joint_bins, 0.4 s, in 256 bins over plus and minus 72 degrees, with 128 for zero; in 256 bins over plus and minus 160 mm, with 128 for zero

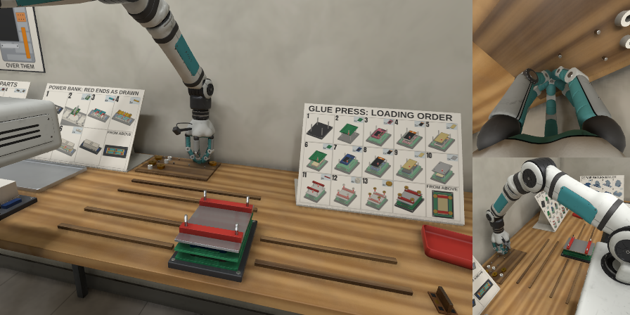R joints 14 63 70 0 47 -16, 698 -160 32, 0 0 -100, 100 3 0, 10, tips 0 -12 148, 12 -4 147, 8 11 147, -8 11 147, -12 -3 146. Torso joints 737. Base. Camera -199 -474 361, 93 19 -32, 21 -98 4

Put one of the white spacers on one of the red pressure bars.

128 127 129 128 129 128 0 128 128 128 128 128 128 128 128 128 128 128 128 128 128 128 128 128 128 128
